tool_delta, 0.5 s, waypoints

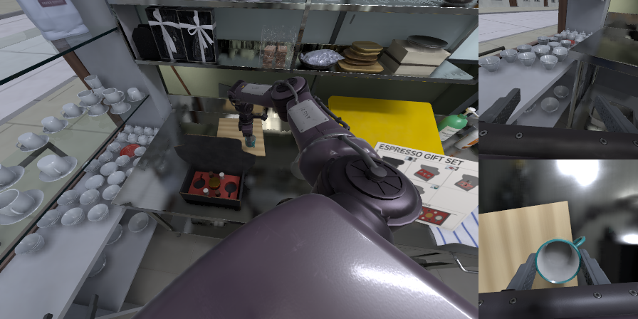R 59 620 621, 17 99 -1, -7 0 -100, 60. L -512 667 -63, -36 29 89, 93 4 36, 110. Base. Head -42 52. Camera 1577, 0 79 61, 100 0 0

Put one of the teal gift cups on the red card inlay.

R472546353511500434490 L500499500 B500500500 E500500
